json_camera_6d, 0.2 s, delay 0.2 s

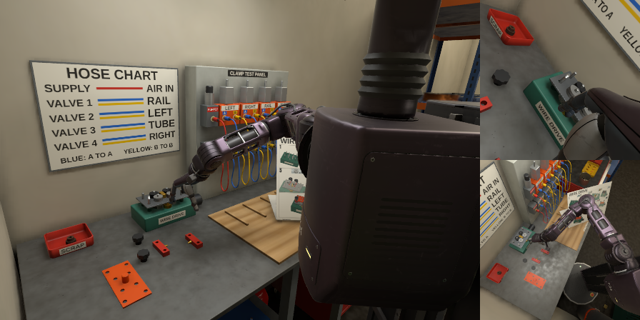R -177 138 849, -3 94 33, -86 -19 47, 81, tips 13 -9 104, 20 87 105, 5 88 105, -9 34 56, -18 32 50. Base. Camera 497, 4 -95 -30
{"arm": {"position": [-0.177, 0.138, 0.849], "rotation": [-0.503, 0.274, -0.820, -0.864, -0.193, 0.466], "gripper": 0.081, "thumb": [0.013, -0.009, 0.104], "index": [0.020, 0.087, 0.105], "middle": [0.005, 0.088, 0.105], "ring": [-0.009, 0.034, 0.056], "little": [-0.018, 0.032, 0.050]}, "base": [0.000, 0.000, 0.000]}

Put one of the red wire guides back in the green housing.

{"arm": {"position": [-0.143, 0.204, 0.815], "rotation": [-0.710, 0.188, -0.678, -0.703, -0.241, 0.669], "gripper": 0.081, "thumb": [0.013, -0.010, 0.104], "index": [0.020, 0.088, 0.105], "middle": [0.005, 0.088, 0.105], "ring": [-0.009, 0.034, 0.056], "little": [-0.017, 0.032, 0.049]}, "base": [0.000, 0.000, 0.000]}
